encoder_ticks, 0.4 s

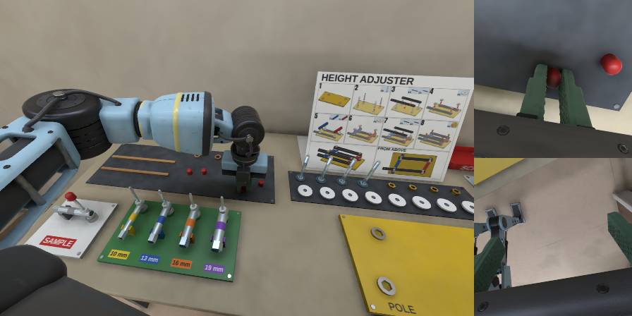R joints 58 124 -10 109 126 -98 10, 322 -500 1098, 0 0 -100, 0 -100 0, 110. L joints 123 27 -99 92 -89 81 -104, 539 112 818, 0 0 -100, 19 -98 0, 14. Torso joints 339. Base. Head 18 43. Camera 215 26 1245, 70 23 -68, 31 -95 0
2711,3461,1936,3287,3477,938,2166,110,3448,2353,918,3099,1034,2973,868,14,339,0,0,2048,2256,2534

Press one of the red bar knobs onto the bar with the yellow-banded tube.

2711,3462,1936,3288,3478,938,2167,110,3475,2401,932,3156,1052,2998,875,0,339,0,0,2048,2254,2533
